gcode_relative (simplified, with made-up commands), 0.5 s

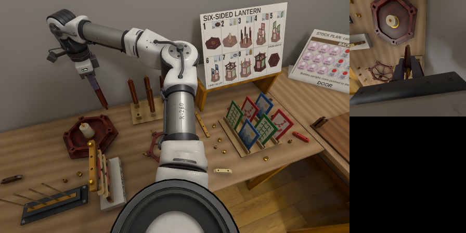R 742 318 248, 0 0 -100, 90 44 -1, 17. Base. Head 0 52. Camera 245 0 680, 62 0 -79, 0 -100 0

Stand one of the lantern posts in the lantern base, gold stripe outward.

G91 G1 X-13.5 Y113.5 Z-12.0 A-0.2 B0.1 C9.1 S0.2
